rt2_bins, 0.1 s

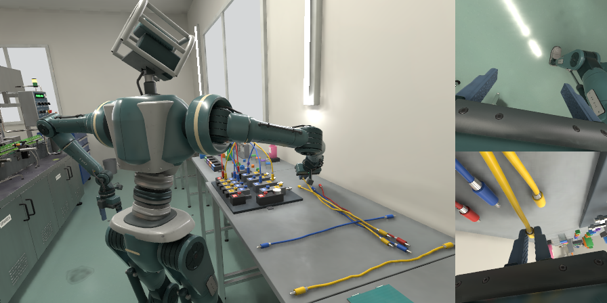R 655 -357 901, 64 37 -68, -50 87 0, 12. L 89 404 791, 0 -2 -100, 0 -100 2, 110. Base. Camera -575 -602 1332, 85 47 -22, 47 -88 -6

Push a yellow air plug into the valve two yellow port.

0 120 130 149 123 137 132 254 128 128 128 128 128 128 0 128 128 128
